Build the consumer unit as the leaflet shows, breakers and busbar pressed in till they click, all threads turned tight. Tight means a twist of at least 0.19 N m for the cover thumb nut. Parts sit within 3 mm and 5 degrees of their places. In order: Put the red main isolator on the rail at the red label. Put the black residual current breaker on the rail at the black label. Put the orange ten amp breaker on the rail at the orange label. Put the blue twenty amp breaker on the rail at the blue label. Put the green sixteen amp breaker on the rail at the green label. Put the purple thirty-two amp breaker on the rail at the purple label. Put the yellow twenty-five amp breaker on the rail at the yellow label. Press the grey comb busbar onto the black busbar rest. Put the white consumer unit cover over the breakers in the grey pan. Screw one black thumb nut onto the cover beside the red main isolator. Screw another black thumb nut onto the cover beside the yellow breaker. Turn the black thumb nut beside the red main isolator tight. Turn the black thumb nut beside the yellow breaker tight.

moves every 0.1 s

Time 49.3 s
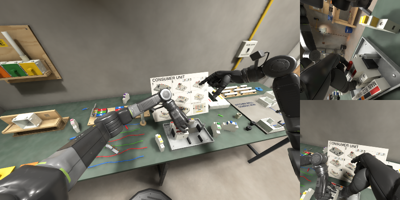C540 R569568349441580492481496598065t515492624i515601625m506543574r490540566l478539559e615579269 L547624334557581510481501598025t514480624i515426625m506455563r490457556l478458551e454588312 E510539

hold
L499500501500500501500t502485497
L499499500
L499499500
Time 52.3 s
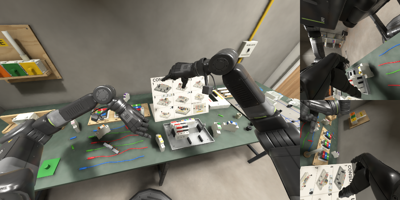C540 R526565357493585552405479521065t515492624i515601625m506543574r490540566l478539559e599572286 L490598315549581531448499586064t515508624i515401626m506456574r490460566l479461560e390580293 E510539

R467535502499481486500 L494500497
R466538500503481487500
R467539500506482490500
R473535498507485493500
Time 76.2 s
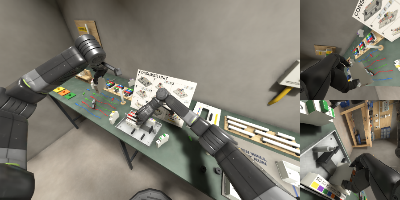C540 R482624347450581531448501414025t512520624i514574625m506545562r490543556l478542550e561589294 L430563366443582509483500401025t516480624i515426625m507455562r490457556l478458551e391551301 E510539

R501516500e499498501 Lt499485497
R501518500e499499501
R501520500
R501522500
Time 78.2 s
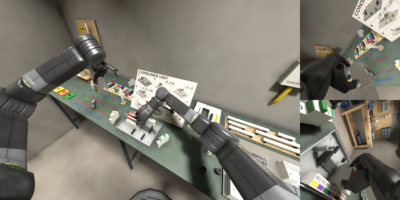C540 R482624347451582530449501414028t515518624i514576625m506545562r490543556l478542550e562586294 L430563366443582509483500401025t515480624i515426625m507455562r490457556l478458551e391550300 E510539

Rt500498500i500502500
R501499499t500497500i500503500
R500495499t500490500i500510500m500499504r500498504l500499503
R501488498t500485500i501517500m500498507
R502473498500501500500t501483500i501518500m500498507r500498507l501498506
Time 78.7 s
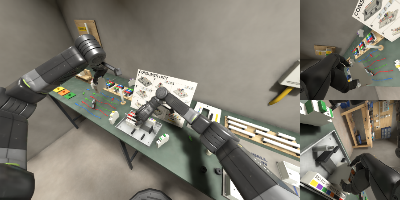C541 R482622346451582530449501414042t514509624i514587625m506544566r490542559l478541553e562585294 L430563366444582509483499401025t515480624i515426625m507455562r490457556l478458551e392550300 E510539

R506464499500502501500t501484500i501515500m500500506r500500504l501499503
R516470501500504501500i500508500m500500505r500500504
R525486502499505501500t500495500l500500502
R522497501r500500502
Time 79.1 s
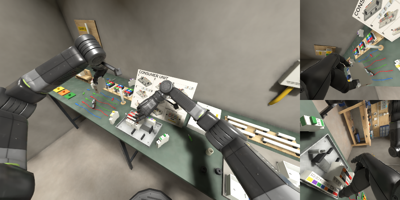C540 R488612347452582532445501416065t515493624i515602625m506543573r490541564l478539557e568583295 L430563366444582509483500401025t515480624i515426625m507455562r490457556l478458551e392551300 E510539

Rr500500502
Rl500500502
Rr500499501
R500499499l501500501
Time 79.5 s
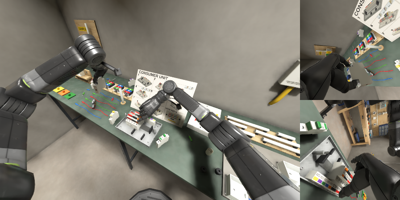C541 R490612347452582532444500417065t515492624i515602625m506543574r490541566l478539559e570583294 L430563366444582509483499401025t515480624i515426625m507455562r490457556l478458551e391551300 E510539

B497501496
B490503484
B480505466
B470508449
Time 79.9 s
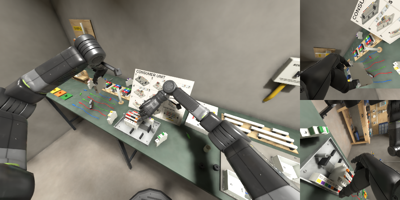C541 R490613347452582532444499417065t515492624i515602625m506543574r490540566l479539559e570583290 L430563366443582509483499401025t515480624i515426625m507455562r490457556l478458551e392550299 E510539

B463511438
B459513432
B459513432
B462512437
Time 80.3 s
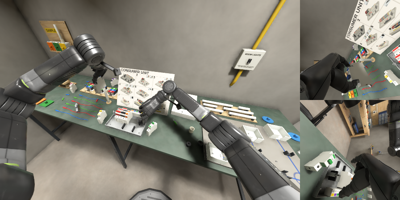C540 R490612347452582532444500417065t515492624i515602625m506543574r490540566l479539559e569583295 L430562366443582509483500401025t515480624i515426625m507455562r490457556l478458551e391551300 E510539

B468510446
B477507460
B487504478
hold
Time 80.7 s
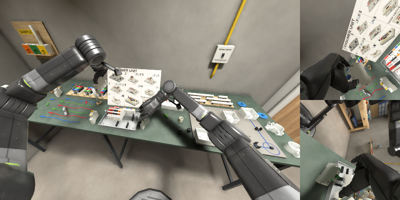C540 R490612348452582532444500417065t515492624i515602625m506543574r490540566l479539559e570583295 L430563367444582509483500401025t515480624i515426625m507455562r490457556l478458551e392551301 E510539

hold
hold
hold
hold
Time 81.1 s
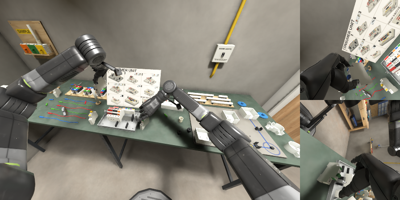C541 R490613347452582532444500417065t515492624i515602625m506543574r490540566l479539559e570583294 L430563366443582509483499401025t515480624i515426625m507455562r490457556l478458551e391550299 E510539

hold
hold
hold
hold
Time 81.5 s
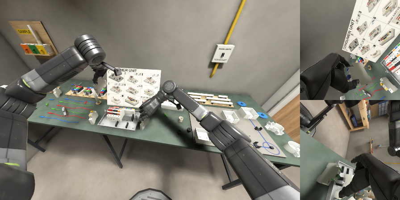C540 R490612348452582532444500417065t515492624i515602625m506543574r490540566l479539559e570583294 L430563366444582509483500401025t515480624i515426625m507455562r490457556l478458551e391551300 E510539

hold
hold
R502510499t500505500i500495500
R503522500t500511500i500490500
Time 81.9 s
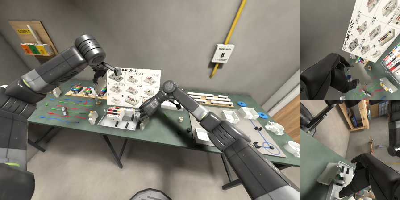C541 R490613348452582532444500417063t515494625i515600626m506543574r490540566l479539559e570584294 L430563366443582509483500401025t515480624i515426625m507455562r490457556l478458551e391551300 E510539

R503528500t500511500i500489500
R502524500t500510500i500489500
R501517500t500511500i500488500
R501511499t500511500i500489500
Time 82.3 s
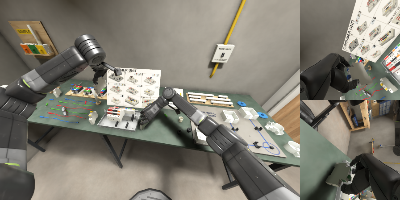C541 R491623348452582532444500417043t515506625i515586626m506543574r490540566l479539559e568588292 L430563366443582509483499401025t515480624i515426625m507455562r490457556l478458551e391551300 E510539

Rt500510500i500489500
Rt500509500i500493500
Rt500508500i500495500
Rt500499499
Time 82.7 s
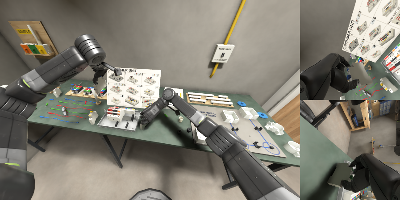C541 R491625348452582532444500417026t515518625i515575626m506543574r490540566l479539559e568589292 L430563366443582509483500401025t515480624i515426625m507455562r490457556l478458551e391551300 E510539

Rt501504498i501490498m500500498r500500498l500500499 L501498499
Rt501510498i502484497m500500497r500500497l500500497
R500495499t501514498m500500497r500500497
R500490499500501500500t501517498i502485497m500500497r500500497l501500497 L501497498
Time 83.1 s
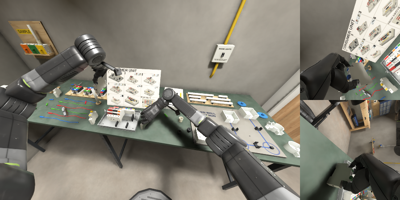C541 R491625348452582532444500417026t516517624i515572625m507543571r490540563l479539557e568588292 L430563366443582509483499401025t515480624i515426625m507455562r490457556l478458551e391550300 E510539

R501478499500502500500t500518497i501485497m500500497r500500497
R502466499500505500500m500500497r500500497l501501498
R504453499500511500500i502483496m500500497r500500497l500500498e518485502
R508447500500518500500e525483501
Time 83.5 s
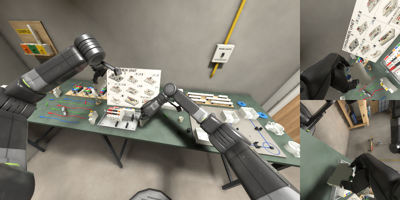C541 R491613348455582535438500421025t515518624i515572625m507543567r490540560l479540554e572585293 L430563366444582509483499401025t515480624i515426625m507455562r490457556l478458551e392550300 E510539

R514447502500522500500t501516497m500500497r500501497l500500498
R520452504500524500500
R525460507500524500500
R529468509500523501500m500501498r499501499l500501499
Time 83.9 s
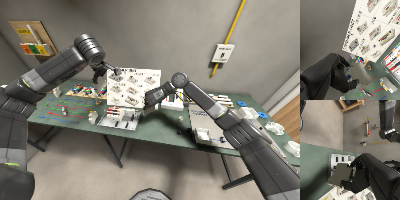C541 R498594351468582548417500444025t515518624i515572625m507543564r490541557l479540552e583578292 L430562366444582509483500401025t515480624i515426625m507455562r490457556l478458551e391550300 E510539

R532477510500523501500 Lt502485497
R534483511500524500500 L503500499
R534490511500524500500m500501500r500502499l500501499 L512508502
R533493511500523500500 L524519506
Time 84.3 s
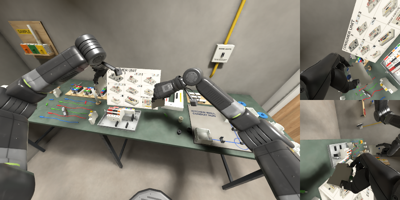C540 R512587356485582555404500473026t515518624i515572625m507545563r490542556l478541551e593575289 L432564367444582509483500401025t516480624i515426625m507455562r490457556l478458551e392551301 E510539

R532496511500523500500 L537532510
R532498511500523500500 L546539512
R532500511501524500500 L549545510
R532501511501524500500e514495492 L547548507
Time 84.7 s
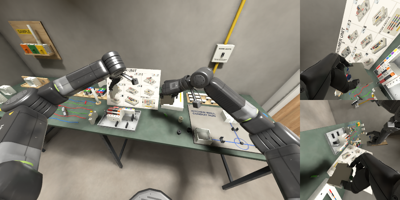C541 R525587361503582557400500505026t515518624i515572625m507545563r490543556l478542551e599575285 L447578371443582509483499401025t516480624i515426625m507455562r490457556l478458551e403557308 E510539

R531502511500524500500 L541551499
R531503511500524500500 L532554491e518524506
R532505511500524500500 L511554480501500500500e500524496
R533506512500523500500 L492551473t500485497e483523487
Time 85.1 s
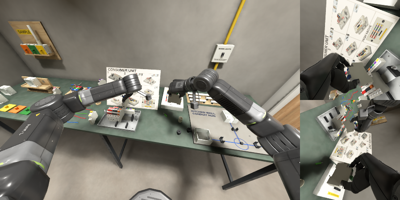C541 R537589366521582553407499537026t515518624i515572625m507545563r490543556l478542551e603574282 L459600369443582509483500401025t516480624i515426625m507455562r490457556l478458551e409567311 E510539

R534507513500523500500 L485543477e479520485
R536508514500524499500 L488536486
R540510516500524499500 L493528495
R544512517500523500500 L496523498
